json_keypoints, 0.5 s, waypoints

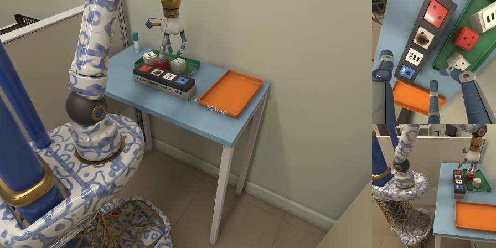R 522 104 1025, 1 1 -100, 98 19 1, 74, tips 0 -93 142, 18 11 147, -18 11 147. Base. Camera -185 -598 1527, 55 49 -67, 66 -75 0
{"arm": {"points": [521.2, 103.1, 1144.6, 475.7, 94.8, 1024.3, 568.0, 112.8, 1024.9], "thumb": [0.0, -92.9, 142.3], "index": [18.3, 10.6, 146.8], "middle": [-18.3, 10.6, 146.8]}, "base": [0.0, 0.0, 0.000]}

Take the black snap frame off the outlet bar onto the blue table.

{"arm": {"points": [496.9, 112.6, 1109.2, 451.9, 104.7, 988.9, 543.5, 121.9, 989.6], "thumb": [0.0, -92.5, 142.6], "index": [17.9, 10.3, 146.6], "middle": [-17.9, 10.4, 146.6]}, "base": [0.1, 0.0, 0.000]}
